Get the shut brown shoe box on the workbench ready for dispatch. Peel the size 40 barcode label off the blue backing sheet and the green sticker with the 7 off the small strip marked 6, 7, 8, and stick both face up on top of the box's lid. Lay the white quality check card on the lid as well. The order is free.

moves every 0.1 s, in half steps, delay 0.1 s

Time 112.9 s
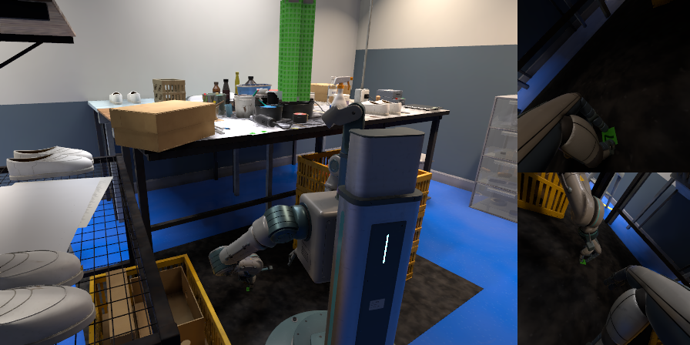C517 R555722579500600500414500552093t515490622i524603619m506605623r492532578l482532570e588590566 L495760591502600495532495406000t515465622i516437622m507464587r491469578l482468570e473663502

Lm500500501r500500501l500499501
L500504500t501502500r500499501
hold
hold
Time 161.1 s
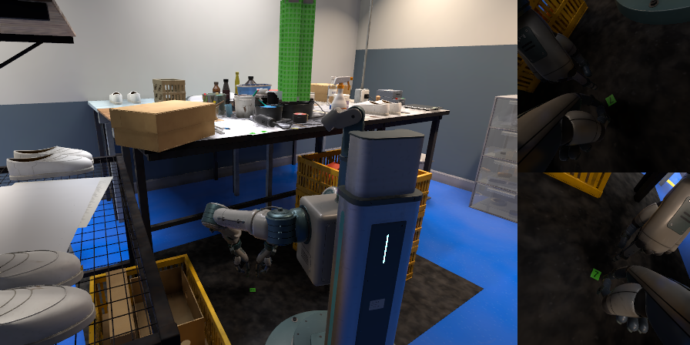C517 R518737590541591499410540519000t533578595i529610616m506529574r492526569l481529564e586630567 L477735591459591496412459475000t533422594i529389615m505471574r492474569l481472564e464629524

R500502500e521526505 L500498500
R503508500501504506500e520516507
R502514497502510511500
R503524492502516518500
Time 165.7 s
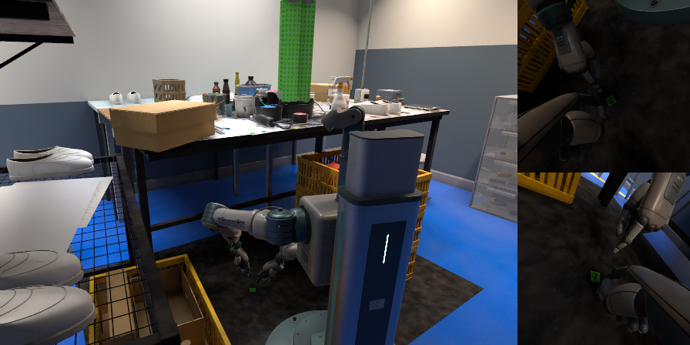C517 R519752586508600496411509544000t533578595i529610616m506529574r492526569l481529564e615673550 L477735591459591496412459475000t533422594i529389615m505471574r492474569l481472564e464629523

R494550491514516522500e506528457
R494548488514516522500
R493534490512512518500e491538433
R496522492506506512500e487534432
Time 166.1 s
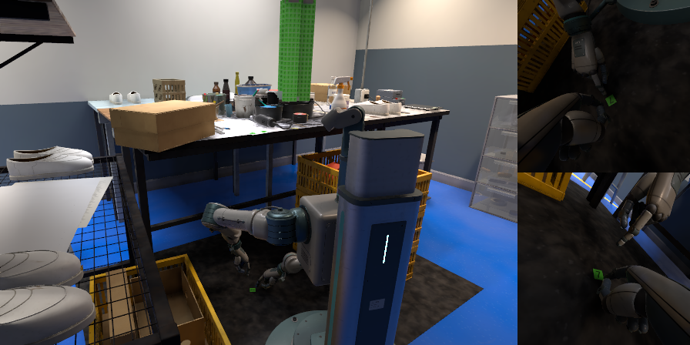C517 R518761585493600505416492554000t533578595i529610616m506529574r492526569l481529564e614680539 L477735591459591496412459475000t533422594i529389615m505471574r492474569l481472564e464629523

R502512497e492516463
hold
hold
hold
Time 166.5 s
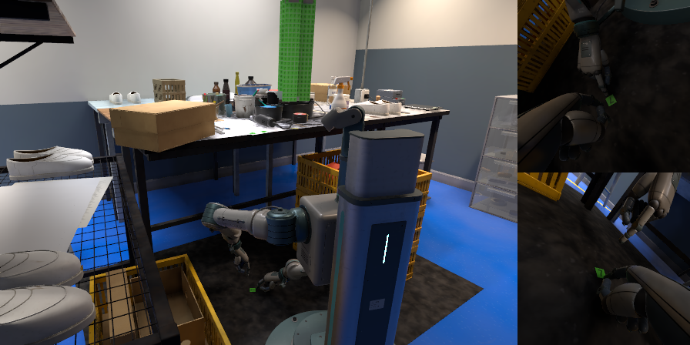C517 R517763584490599507417488555000t533578595i529610616m506529574r492526569l481529564e614682534 L477735591459591496412459475000t533422594i529389615m505471574r492474569l481472564e464628523

hold
hold
R498498499
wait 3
R500502500
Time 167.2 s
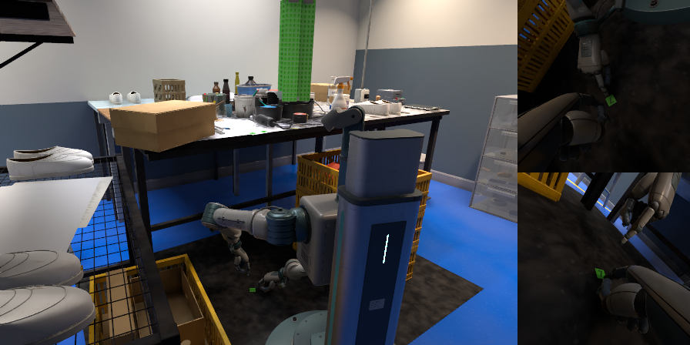C517 R517763584490599507417488555000t533578595i529610616m506529574r492526569l481529564e613682534 L477735591459591496412459475000t533422594i529389615m505471574r492474569l481472564e464628523

R503504500
R503504500
R502504501
hold
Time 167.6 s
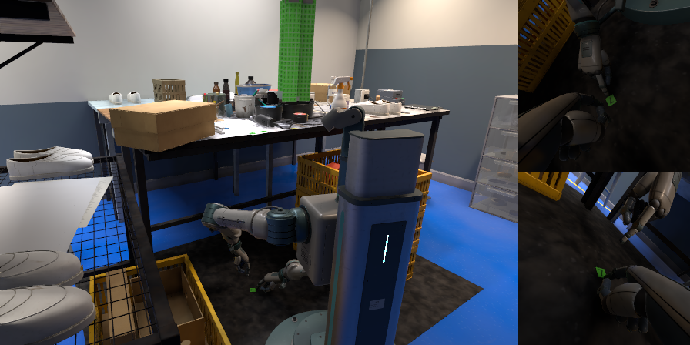C517 R518763584490599507417488555000t533578595i529610616m506529574r492526569l481529564e613682534 L477735591459591496412459475000t533422594i529389615m505471574r492474569l481472564e464628523

R500502500
hold
hold
R500502500
hold
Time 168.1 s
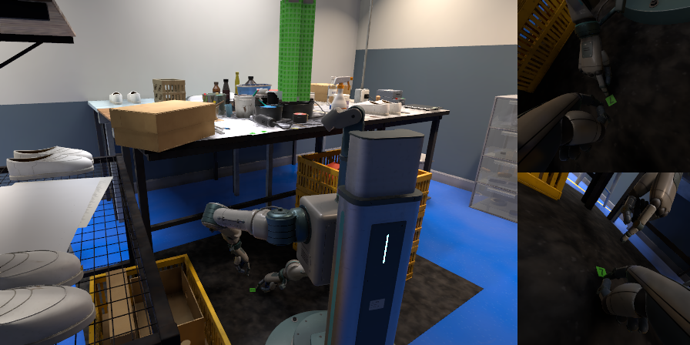C517 R518764584490599507417488555000t533578595i529610616m506529574r492526569l481529564e613682534 L477735591459591496412459475000t533422594i529389615m505471574r492474569l481472564e464628523

hold
R500502500i500501499
Ri499500500
hold
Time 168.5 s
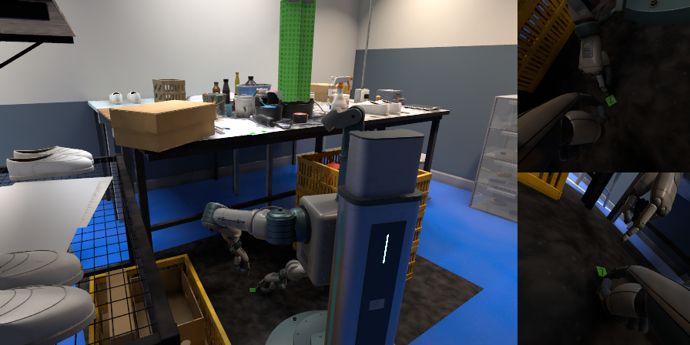C517 R518764584490599507417488555000t533578595i529611615m506529574r492526569l481529564e613682534 L477735591459591496412459475000t533422594i529389615m505471574r492474569l481472564e464628523

hold
R500500500e490510476
R500498500e491510474
R498498499
R494498501i501500500
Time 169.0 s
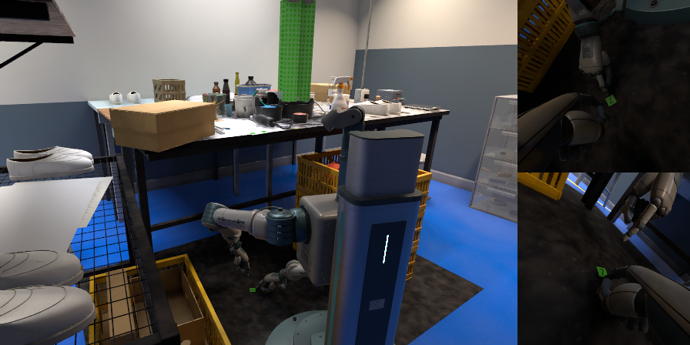C517 R517764584490599506417488555000t533578595i528611616m506529574r492526569l481529564e612683531 L477735591459591496412459475000t533422594i529389615m505471574r492474569l481472564e464629523

R493500500e486504485
R494502498e483506476
Re488504482
hold
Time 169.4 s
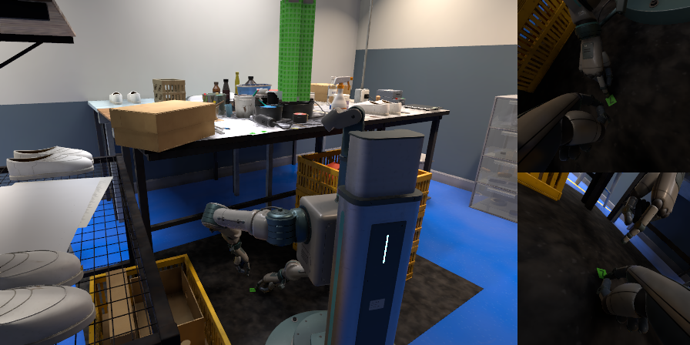C517 R516764584490599506417488555000t533578595i529611616m506529574r492526569l481529564e610684529 L477735591459591496412459475000t533422594i529389615m505471574r492474569l481472564e464629523

hold
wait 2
R500502500
Ri500501499
hold
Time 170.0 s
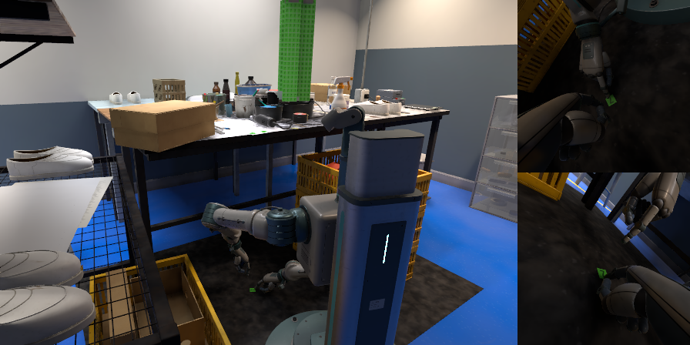C517 R516764584490599507417488555000t533578595i529611616m506529574r492526569l481529564e609684528 L477735591459591496412459475000t533422594i529389615m505471574r492474569l481472564e464629523

Ri499500500
Ri499499500
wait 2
R502502501i500498501
hold
Ri500498501
Ri500498501
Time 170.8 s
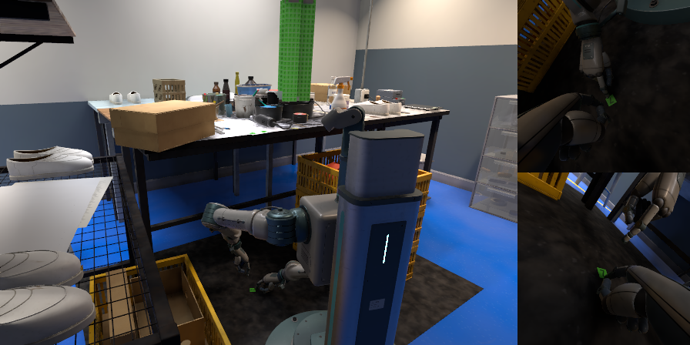C517 R516764584490599507417488555000t533578595i529610615m506529574r492526569l481529564e609684528 L477735591459591496412459475000t533422594i529389615m505471574r492474569l481472564e464629523

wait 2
R510492503
R520482507i500499501e531502508
R535478513e551498524
R548478519i500501500e560496526
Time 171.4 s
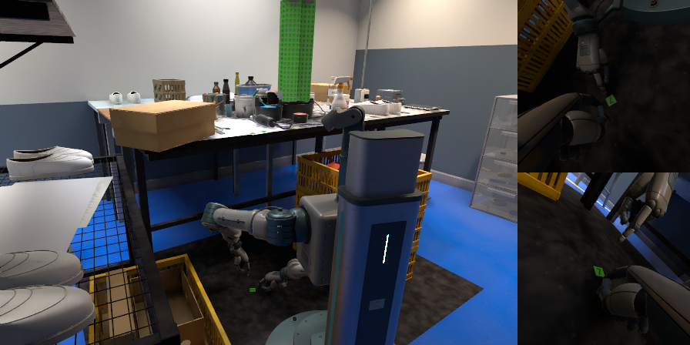C517 R521761586490599507417488555000t533578595i529609616m506529574r492526569l481529564e616684530 L477735591459591496412459475000t533422594i529389615m505471574r492474569l481472564e464628523

R547482516i500501499e553496515
R534486511e536498508
R517494507e517498504
Re505500503
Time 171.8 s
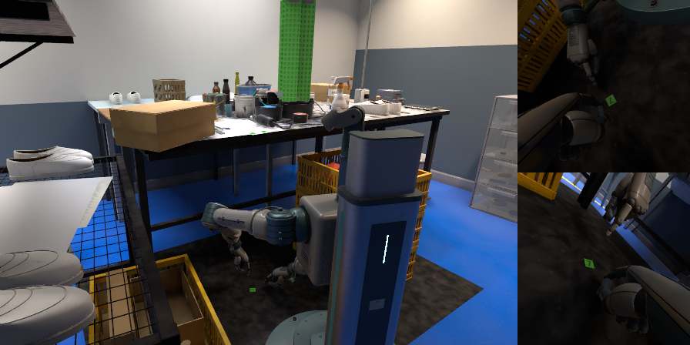C517 R528758588490599507417488555000t533578595i529610615m506529574r492526569l481529564e624683532 L477735591459591496412459475000t533422594i529389615m505471574r492474569l481472564e464628523

R500500500
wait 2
R500500500
hold
R502500501
hold
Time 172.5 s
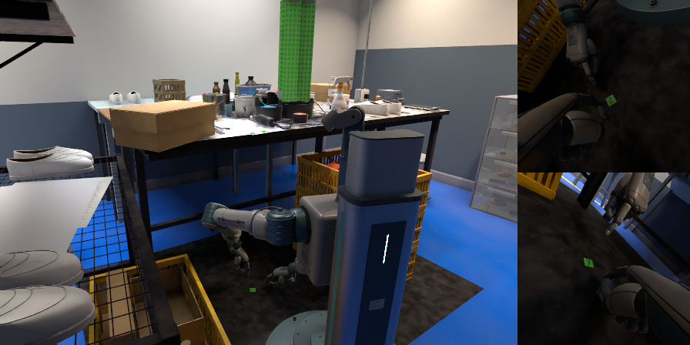C517 R528758588490599507417488555000t533578595i529610615m506529574r492526569l481529564e624683532 L477735591459591496412459475000t533422594i529389615m505471574r492474569l481472564e464629523

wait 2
Lt500502503
Lt498517516i496502502m500499502r500499500
Lt493546528i491505503m501497506r500499502l501499502
Lt489564527i489506503m501495509r499497506l501498504
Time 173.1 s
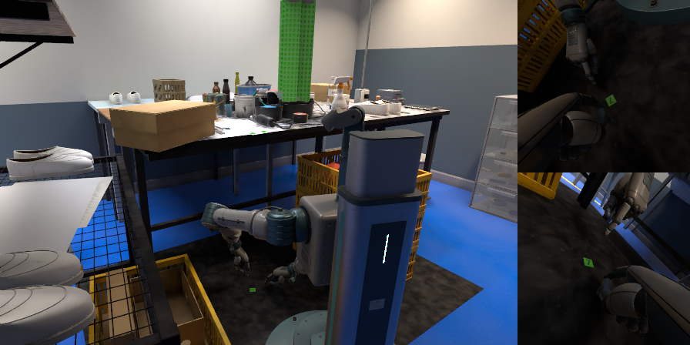C517 R529758588490599507417488555000t533578595i529610615m506529574r492526569l481529564e624683532 L477735591459591496412459475000t531437609i525391617m506470576r492473569l481471564e464629523

Lt486566515i492506502m501497507
Lt487551502i495503501m500495507r500498504l500497505
Lr500499502
Lr500499502
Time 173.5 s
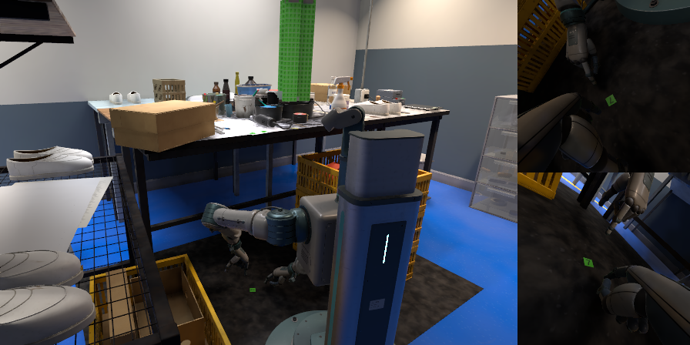C517 R529758588490599507417488555000t533578595i529610615m506529574r492526569l481529564e624683532 L477735591459591496412459475060t516505623i516396618m506465585r492471575l481469570e464629523

Ll502499501
L502502501501496498500t500498500i500503501r500498502
L504504501501488496500t500491502i500509503m500501498r500499499l502500498
L507506500501480491500t500496501i500504501m500500501r500499501l501500500
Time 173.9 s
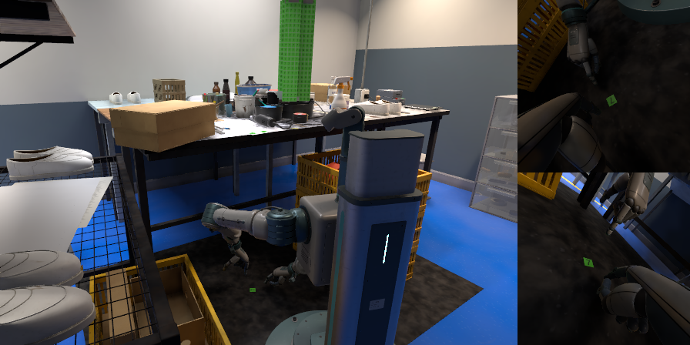C517 R529758588490599507417488555000t533578595i529610615m506529574r492526569l481529564e624683532 L477736591460592494413460472060t515507623i516399619m506464586r492469577l482468570e464629523

L512508501502472487500t500483501i500515503m500501498r500500498l501500498
L513510502500468486500t500501498i499500500m500499501r499500501l500499501
L513510502500466486500t500502499
L514510500502466484500t500505499i500497500
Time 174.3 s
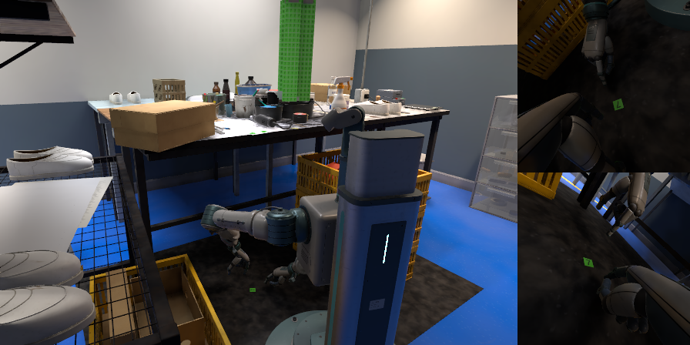C517 R529758588490599507417488555000t533578595i529610615m506529574r492526569l481529564e624683532 L480738591472595487418469452052t515501623i515405621m506464586r491469577l481468570e463630522

L514510500502466484500t500495500i500508501m500501499r500500499l501500500
L514510500502466484500t500498499i500504501m500500501r500500501l501500501
L514512500502466484500t500498499i500502500e495514487
L514512500502466484500t500497499i500501500m500500501r500500501e494516484
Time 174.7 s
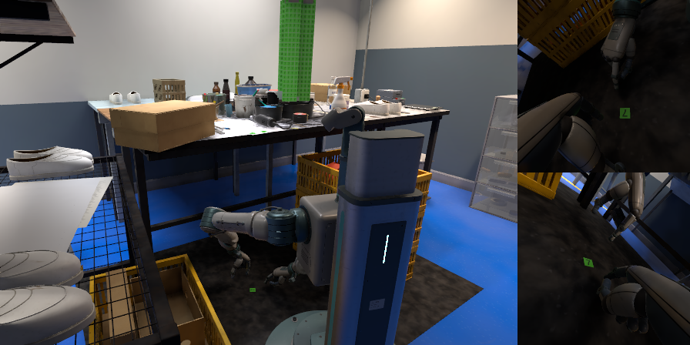C517 R529758588490599507417488555000t533578595i529610615m506529574r492526569l481529564e624683532 L484740591488598483430479431048t515499622i515409622m506464587r491469578l481468570e462633520

L512510501500466486500t500496500
L512510501500466486500t500496500i500505501
L513512499502466484500t500496500r500500499
L514512498502466484500i500506501
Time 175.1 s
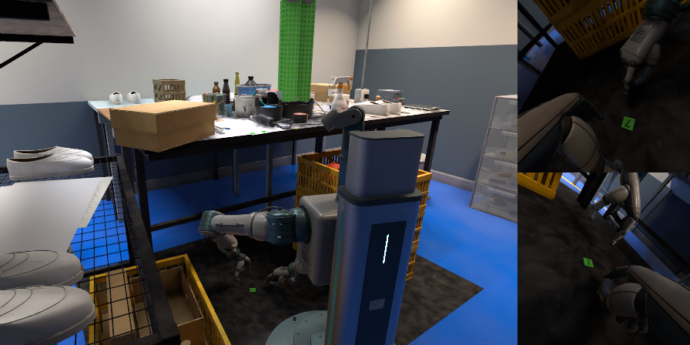C517 R529758588490599507417488555000t533578595i529610615m506529574r492526569l481529564e624683532 L487743591504598482449487415042t515495622i515413622m506464587r491469579l481468571e462635517

L514510500502466484500t500497500
L513510499502468487500t500497500i500504500
L508508499501476491500
L506504499502486494500t500498500
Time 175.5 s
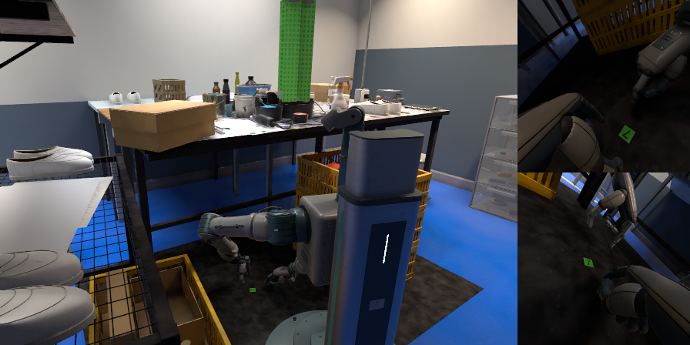C517 R529758588490599507417488555000t533578595i529610615m506529574r492526569l481529564e624683532 L490745591518597485468492406036t515491622i515418623m506464587r491469578l481468571e461636516

Lt500496500i500507500m500500499r500500499l501500500
Lt501487499i501515500m500501496r500501496l501501497
Lt500499500i500502500m500499500r500500499l501500500
Lt500500501i499494500m500499501
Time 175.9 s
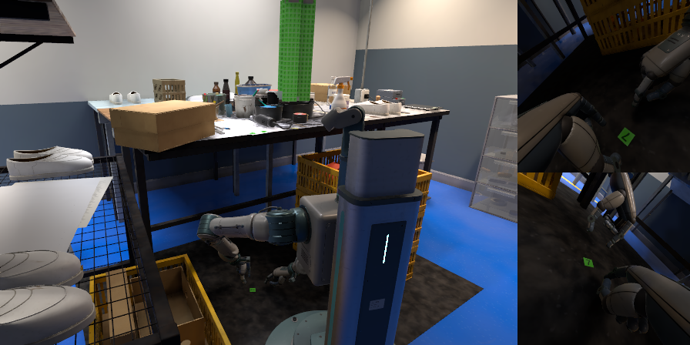C517 R529758588490599507417488555000t533578595i529610615m506529574r492526569l481529564e624683532 L491745591519597486470493405023t515484622i516427623m506464585r491469577l482468569e461636515

L502502501498496499500t500503501i499491500r500499502
L504506501498490496500m500500501
L507512500500484493500t500498499i500504500
L508516499503478490500t500491498i501512499m500501498r500501497l501500499
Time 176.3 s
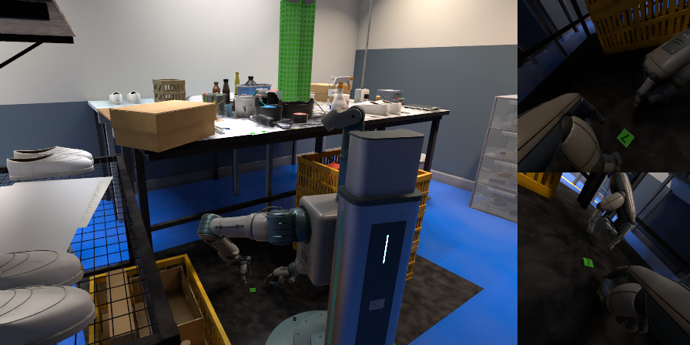C517 R529758588490599507417488555000t533578595i529610615m506529574r492526569l481529564e624683532 L492746591523596487477493403029t515486622i515420623m506463587r491468578l482468570e461637515

L511518498501474488500t500494499i500504500m500501500r500500499l500499500
L511518498501472488500t501483497i501514499m500501497r500501497l501500498
L513518499502472487500t499501501i499498500m500500501r500500501l500500501
L511518498502472487500t499503501
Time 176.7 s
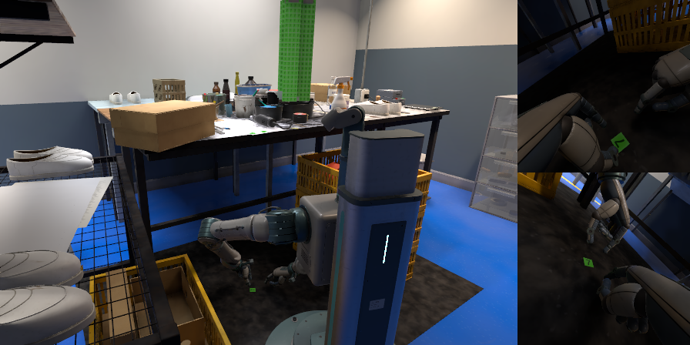C517 R529758588490599507417488555000t533578595i529610615m506529574r492526569l481529564e624683532 L495750591534594494496495400010t516473620i516432623m506464585r491469577l482468569e461641513

L511520498501470488500t499505501i499498500r500500501
L511518498501472488500t501493499i501509499m500500499r500500498l501500499
L511516498501476488500t500496499i500502500m500499500r500500499l501499501
L508514499501480491500t502484496i502513498m500501497r500501497l501500498
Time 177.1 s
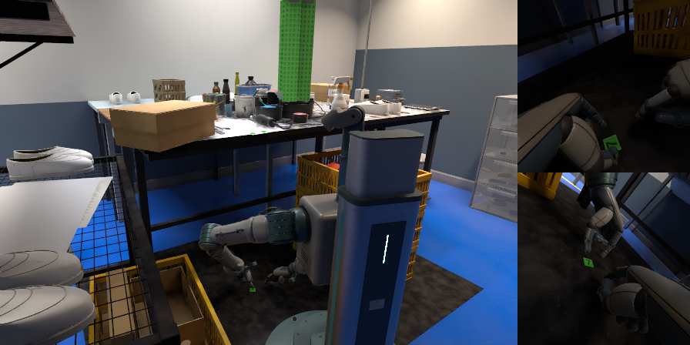C517 R529758588490599507417488555000t533578595i529610615m506529574r492526569l481529564e624683532 L497754591543590502516495402011t515474621i516433622m506464586r492469577l482468569e462646511

L506508499501488496500t500497500i500500501m500500501r500500501l500500501
L503504500t501488497i501511498m500501497r500501497l501500498
Lt499508503i499491501m500499502r500500501l500499502
Lt499508502
